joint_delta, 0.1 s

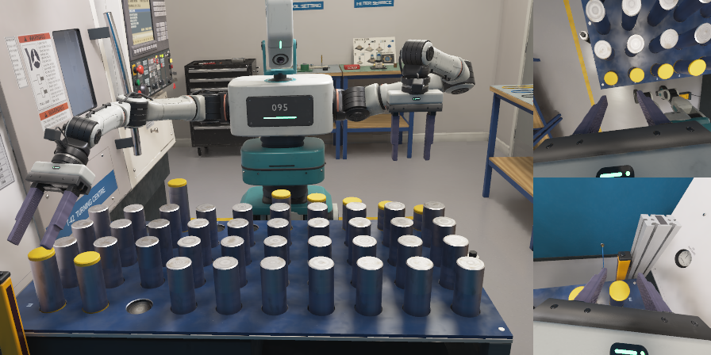R joints 102 35 -105 39 84 -45 25, 800 -458 162, 74 -19 -64, -25 -97 0, 70. L joints 134 67 -108 106 -67 107 -140, 386 349 193, 0 0 -100, 0 -100 0, 70. Torso joints 383. Camera 1624 85 579, -94 -9 -34, -8 100 -4

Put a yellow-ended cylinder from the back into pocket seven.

R481509462522503542532500 L500500500501500500500500
